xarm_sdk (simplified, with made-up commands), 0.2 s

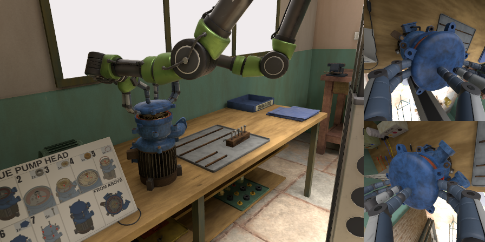R 588 -21 352, 16 41 -90, -35 -83 -44, 51, tips 0 -34 145, 12 34 147, -12 34 147. L 622 83 343, -9 -43 -90, -21 -87 44, 50, tips 0 34 145, 12 -32 146, -12 -33 146. Base. Camera 5 854 592, 47 -83 -31, -87 -48 -4
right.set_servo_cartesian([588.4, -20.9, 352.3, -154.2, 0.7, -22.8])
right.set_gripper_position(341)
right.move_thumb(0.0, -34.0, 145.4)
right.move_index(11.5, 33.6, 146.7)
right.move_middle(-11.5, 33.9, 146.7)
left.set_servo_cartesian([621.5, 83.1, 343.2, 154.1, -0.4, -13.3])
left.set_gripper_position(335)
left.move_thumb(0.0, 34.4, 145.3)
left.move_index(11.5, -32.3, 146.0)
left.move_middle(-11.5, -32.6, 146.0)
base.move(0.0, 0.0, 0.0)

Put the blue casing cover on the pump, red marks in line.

right.set_servo_cartesian([590.0, -13.8, 340.6, -152.9, 0.6, -22.8])
right.set_gripper_position(240)
right.move_thumb(0.0, -34.2, 145.5)
right.move_index(11.5, 15.2, 143.1)
right.move_middle(-11.5, 10.5, 141.2)
left.set_servo_cartesian([618.4, 73.1, 333.3, 153.1, -0.4, -13.5])
left.set_gripper_position(234)
left.move_thumb(0.0, 34.6, 145.7)
left.move_index(11.5, -13.4, 140.7)
left.move_middle(-11.5, -6.6, 138.6)
base.move(0.0, 0.2, 0.0)
